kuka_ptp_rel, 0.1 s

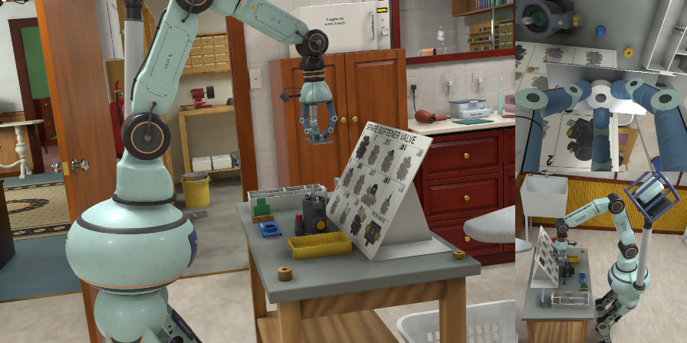R joints -9 12 102 -1 59 -56, 446 72 248, 0 0 -100, 42 91 0, 22, tips 0 -19 146, 17 10 146, -16 9 145. Torso joints 278. Base. Camera 99 -1384 449, 11 97 -19, 99 -13 -9

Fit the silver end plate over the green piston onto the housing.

PTP_REL {A1 2.67, A2 -1.07, A3 2.90, A4 0.40, A5 -1.87, A6 -2.85}
GRIP(6.9)
